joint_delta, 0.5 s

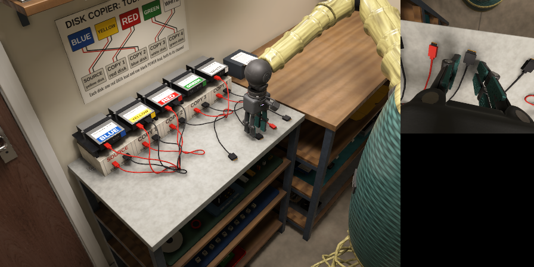R joints 122 72 45 133 -93 -73 -88, 518 -337 35, 1 1 -100, 56 83 1, 39. Torso joints 579. Camera 310 626 861, 31 -69 -65, -93 -35 -7

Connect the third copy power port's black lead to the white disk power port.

R489496491498484515504496
